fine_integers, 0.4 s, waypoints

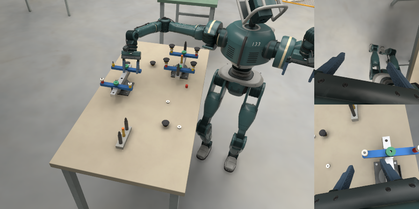R 464 -556 182, 46 18 -87, 39 -92 1, 68. L 289 300 344, 0 0 -100, 0 -100 0, 110. Base. Camera 1501 198 1065, -65 -36 -67, -49 87 1
46358,-55618,18249,-28912,-5883,-7763,6819,28905,29988,34370,-31412,-6,-1,11000,0,0,0

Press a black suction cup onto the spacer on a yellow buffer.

52321,-42043,15454,-27598,-8933,-7393,6819,28914,29993,34364,-31419,-7,-8,11000,-1,1,1
